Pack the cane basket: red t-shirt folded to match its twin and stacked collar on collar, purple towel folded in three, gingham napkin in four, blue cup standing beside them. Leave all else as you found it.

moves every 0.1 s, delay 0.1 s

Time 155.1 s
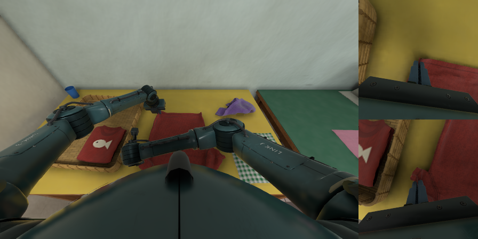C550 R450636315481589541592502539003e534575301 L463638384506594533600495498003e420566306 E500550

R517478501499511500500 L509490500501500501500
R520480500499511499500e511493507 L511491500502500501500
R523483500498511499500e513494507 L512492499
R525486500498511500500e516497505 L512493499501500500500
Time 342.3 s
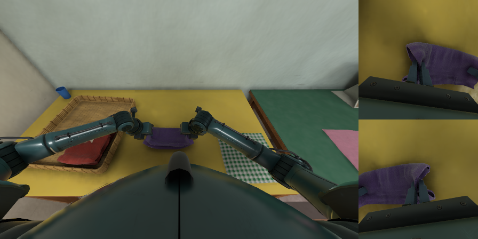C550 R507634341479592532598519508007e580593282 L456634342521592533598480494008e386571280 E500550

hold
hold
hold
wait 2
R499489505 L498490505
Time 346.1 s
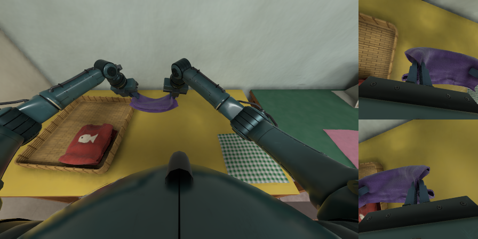C550 R487606380479592533598520507007e548569307 L437606381520592534598481493008e393558295 E500550

B499518498
B499521498
B500524498
B500526498
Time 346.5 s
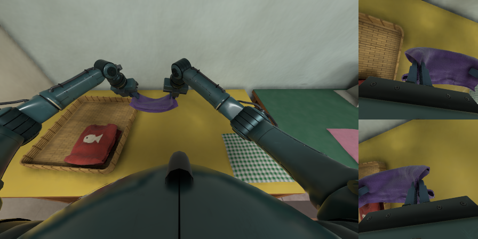C550 R487606380479592533598520507007e549569308 L437606381520592534598481493008e393558295 E500550

B500529497
B499531497
B499533497
B499535497
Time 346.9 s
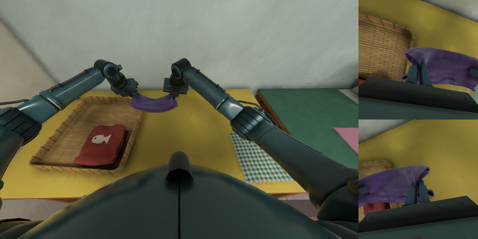C550 R487606380479592533598520507007e547569307 L437606381520592534598481493008e391558295 E500550

B499536497
B499537497
L500500500 B499538497
B499539497
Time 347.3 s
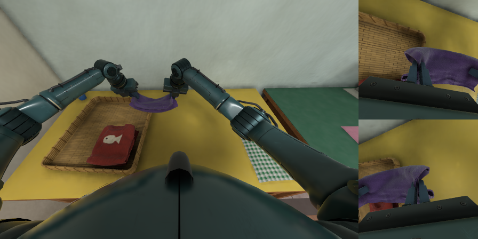C550 R487606380479592533598520507007e549569307 L437606381520592534598481493008e393558295 E500550

B499540496
B499540496
B499540496
B499540497
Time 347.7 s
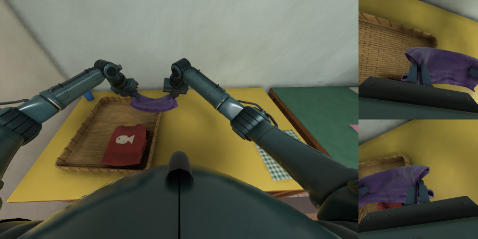C550 R487606380479592533598520508007e547569307 L437606381520592534598481493008e391558295 E500550

B499539497
B499538497
B499536497
B500535497
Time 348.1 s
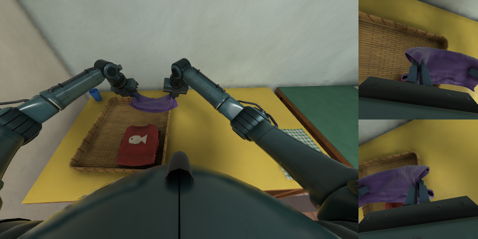C550 R487606380479592533598520508007e549569307 L437606381521592534598481493008e394558295 E500550

B500533497
B499531497
B499529497
R501500499500501500500 B499526498
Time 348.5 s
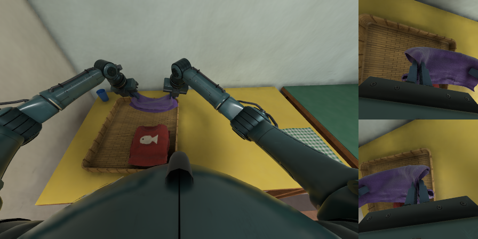C550 R487606380479592533598520508007e548569307 L437606381521592534598481493008e392558295 E500550

B500524498
B500521498
B499519498
B499515499
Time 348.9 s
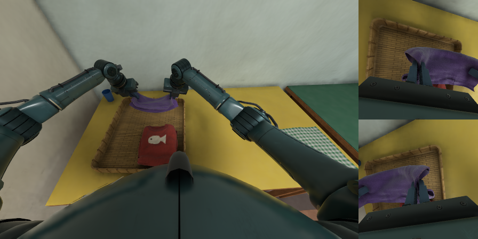C550 R487606380479592534598520507007e548569307 L437606381521592534598481493008e393558295 E500550

R500499500 B500512499
B500509499
B500506499
hold
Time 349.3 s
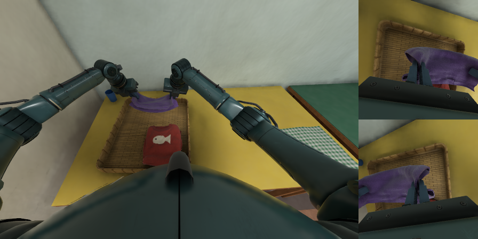C550 R487606380479592534598520507007e549569307 L437606381520592534598481493008e393558295 E500550

hold
hold
hold
hold
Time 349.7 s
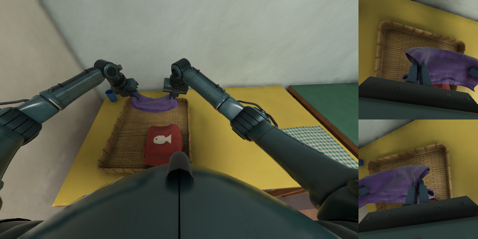C550 R487606380479592534598520507007e549569307 L437606381520592534598481493008e393558295 E500550

R500514501 L500513501
R500527502 L501527501
R500534502 L501534502
R500532502 L501533502
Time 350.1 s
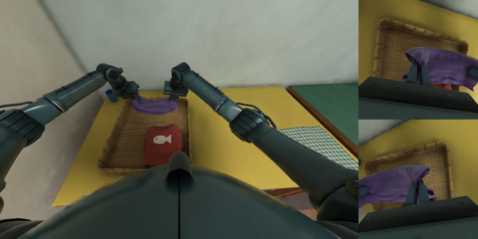C550 R487612380479592533598520507007e548571307 L437612382520592534598481493008e394560295 E500550

R500533501 L500532501
R500532501 L501532501
R501528501 L500528501
R501522501 L500523500
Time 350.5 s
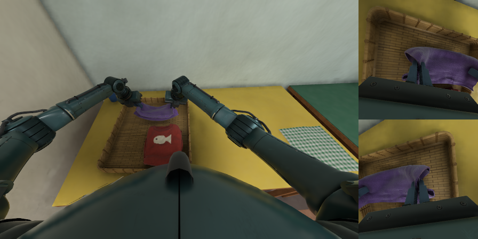C550 R488627381479592533598520507007e545575304 L437627382520592534598481493008e399567295 E500550

R501519500 L498520500
R501519500 L498519500
R502516500 L499515500
R502512500 L499511500
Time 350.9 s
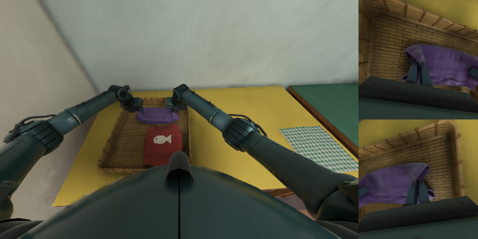C550 R488636381479592533598520507007e543576302 L437636382520592534598481493008e401570295 E500550

R502509500 L498509500
R502508500 L498509500
R501505500
L500502500
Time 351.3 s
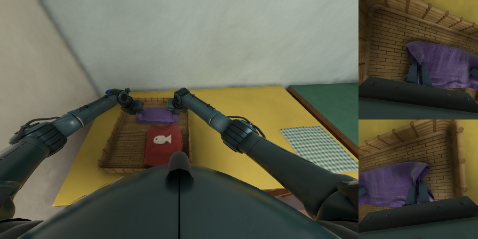C550 R489639381479592534598520507007e543577302 L436639382520592534598481493008e402571295 E500550

hold
R500501500
R500501500500500500513 L500501500500500500512
R502501500 L498501500
R505500500500500500515 L496500500500500500521
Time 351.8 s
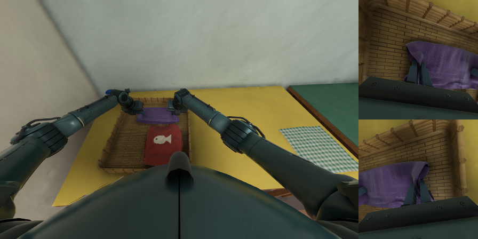C550 R489640381479592534598520507015e543577302 L436640382520592534598481493010e402572295 E500550

R506499500 L494498501
R506498500500500500512 L494498501500500500513
R506498500 L493498500
R507498500500500500513 L493498500500500500512
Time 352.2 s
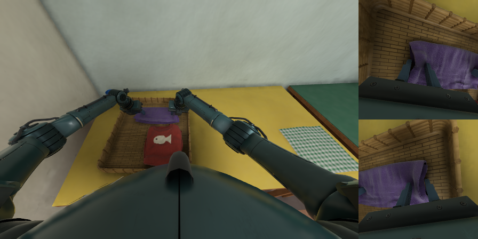C550 R491640381479592534598520507039e545578302 L434640382520592534598481493039e401571294 E500550

R506498500 L493498500
R506498500 L494498501e496495500
R505495500 L495495501
R504490500 L495490500
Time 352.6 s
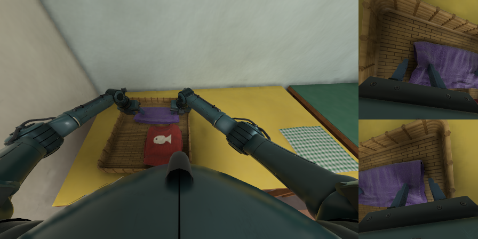C550 R494638381479592534598520507052e549579301 L431638383520592534598481493051e399570294 E500550

R502481498e511496503 L497481497
R501474495 L498474495
R500470494 L500471494
R501473494 L500473494
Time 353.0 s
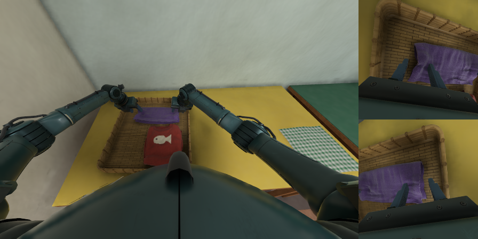C550 R495630380479592534598520507052e553578302 L430630381520592534598481493051e394566292 E500550

R500483496 L500483496
R501495499 L500494499
hold
hold
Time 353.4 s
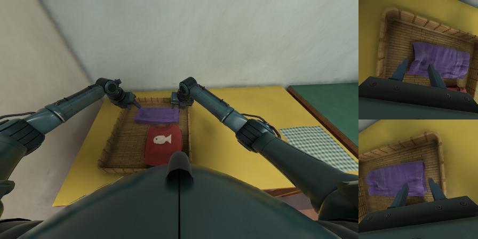C550 R495624379479592534598520507052e555577303 L430624380520592534598481493051e393564292 E500550

R495508508503502496480 L503508513502499504481
R490516515507504492460 L506517525505497508461
R487520519508505490500 L508522531506497509500
R489519518508505491500 L507520528506497509500
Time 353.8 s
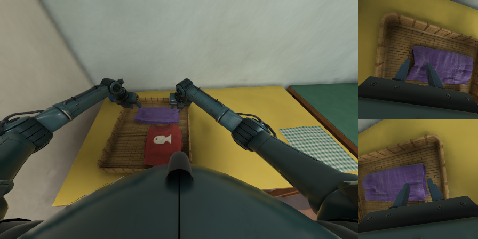C550 R493628383487591540599512504037e546575304 L431628386513592538599488495034e401566297 E500550

R493516511505503494500 L505516518504498506500
R498513504 L502513507
R500511500 L500512501
R500512499 L500512500
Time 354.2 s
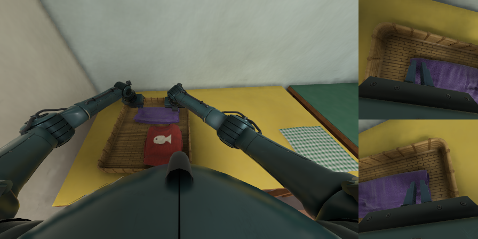C550 R490635387495589545600505501012e538573303 L432635393506591542600495497012e408568300 E500550

R499512500 L500512500
R500511500 L500511500
R500507500 L500507500
R500501499 L500501499
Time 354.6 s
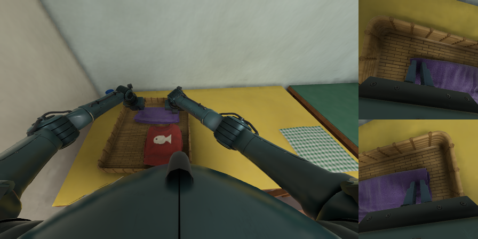C550 R490639386495589545600505501012e536574302 L432640393506591542600495496012e410570300 E500550

R500488497 L500489496
R500480491 L499480489
R501483476 L499482474e467493484
R500493463 L500492461e463496477
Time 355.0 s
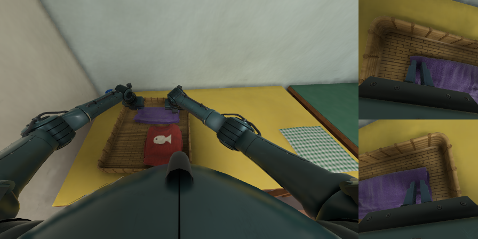C550 R490634384495589545600505501012e543577302 L432634390506590542600495497012e402568296 E500550

R500503471 L501503469
R500509487 L501508487
R500512497 L501512497
R500511498 L501511498
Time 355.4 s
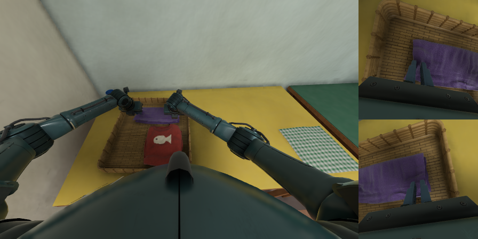C550 R490636374495589545600505501012e548583298 L432636380505590542600496497012e396569292 E500550

R499509498 L501511497
R500509498 L500510498
R500507498
R500500499e502499502 L500499499
